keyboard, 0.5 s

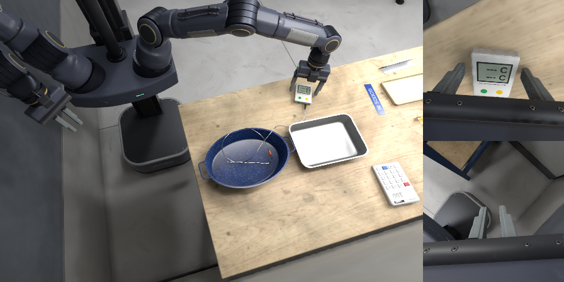R -445 647 349, 30 94 -17, -49 0 -87, 18. L 367 799 584, -5 98 -20, 97 0 -22, 90. Camera 819, -2 91 41, 100 2 0

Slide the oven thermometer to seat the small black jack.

L> f1 x40
